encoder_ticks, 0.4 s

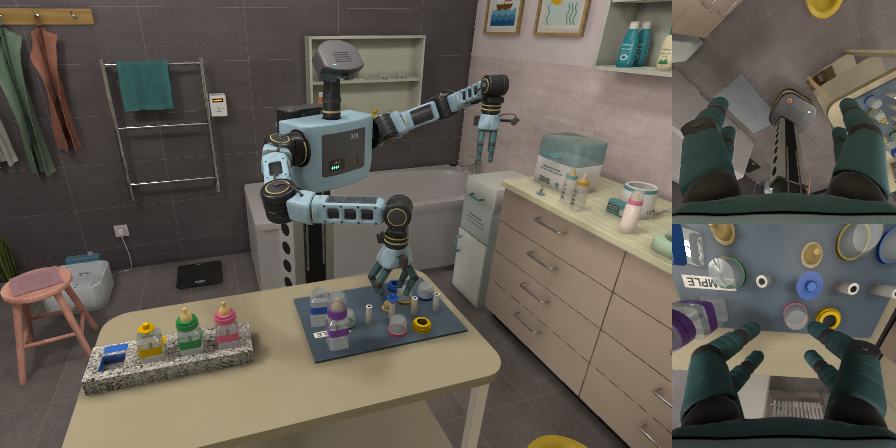R joints 75 39 -73 76 -103 95 146, 558 -233 145, -2 -1 -100, 35 94 -1, 48, tips 18 -32 131, 19 32 131, -19 32 131, -19 -32 131. L joints 130 70 -105 99 -73 110 -29, 428 365 368, 0 0 -100, 52 -86 0, 112, tips 19 66 131, 19 -66 131, -19 -66 131, -19 66 131. Torso joints 720. Base. Camera 1149 -941 757, -68 60 -42, 66 75 0
2896,2487,1214,2913,875,3123,3704,48,18,-32,131,19,32,131,-19,32,131,-19,-32,131,3529,2843,848,3176,1219,3297,1723,112,19,66,131,19,-66,131,-19,-66,131,-19,66,131,720,0,0,2048

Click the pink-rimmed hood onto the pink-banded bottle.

2835,2416,1183,2816,831,3025,3689,48,18,-32,131,19,33,131,-19,32,131,-19,-33,131,3529,2844,848,3176,1219,3298,1723,112,19,66,131,19,-66,131,-19,-66,131,-19,66,131,720,0,0,2048
